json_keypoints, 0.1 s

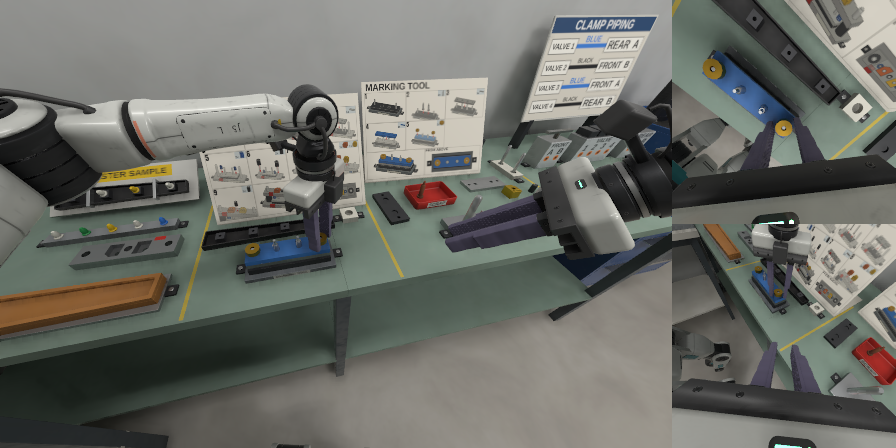R 409 -188 158, 29 60 -74, 90 -44 0, 25. L 483 49 64, 0 0 -100, 90 -43 0, 37. Base. Head 2 44. Camera 152 3 429, 72 3 -70, 4 -100 0
{"right": {"points": [373.6, -260.3, 246.9, 388.6, -178.2, 157.8, 429.4, -198.0, 157.9]}, "left": {"points": [483.3, 48.4, 183.6, 508.3, 36.5, 63.5, 457.3, 61.0, 63.8]}, "base": [0.0, 0.0, 0.000], "head": [0.035, 0.769]}

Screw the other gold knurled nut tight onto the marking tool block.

{"right": {"points": [373.6, -260.2, 247.0, 388.5, -178.0, 157.9, 429.4, -197.9, 158.0]}, "left": {"points": [483.6, 49.1, 183.9, 511.4, 49.3, 63.8, 454.7, 49.0, 64.0]}}
